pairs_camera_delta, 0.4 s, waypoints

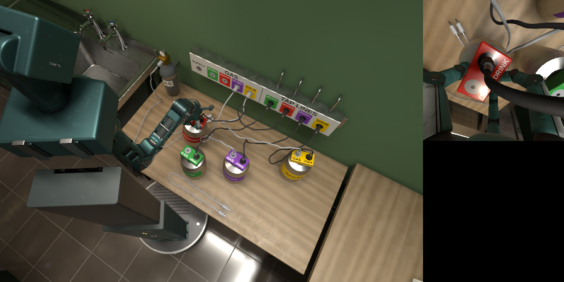R -90 -87 1221, 1 43 90, -39 83 -39, 48, tips 0 -56 153, 18 11 148, -17 10 148. Base. Camera 1293, -2 -41 -91

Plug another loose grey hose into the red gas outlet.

position x=+13 y=-1 z=+1 rotation rx=+1.6 ry=+1.0 rz=-0.4 grip=-18 thumb thumb_x=+0 thumb_y=+54 thumb_z=-19 index index_x=-22 index_y=-13 index_z=-15 middle middle_x=+31 middle_y=-18 middle_z=-26 | base forward=+0 left=+0 turn_left=+0.0
